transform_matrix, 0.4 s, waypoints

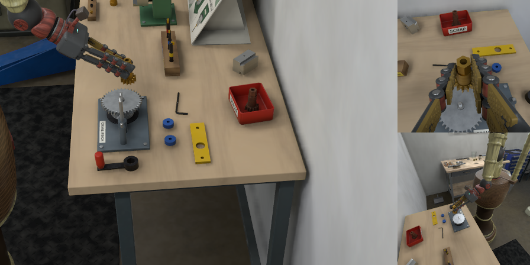R 524 38 183, 75 -33 -57, -40 -92 -1, 23. Camera 69 -1293 1181, 34 67 -66, 90 -44 1
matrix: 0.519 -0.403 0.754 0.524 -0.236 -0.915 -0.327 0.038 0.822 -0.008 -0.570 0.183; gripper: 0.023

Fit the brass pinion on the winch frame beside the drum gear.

matrix: 0.507 -0.426 0.749 0.482 -0.244 -0.904 -0.350 -0.006 0.827 -0.005 -0.563 0.193; gripper: 0.013
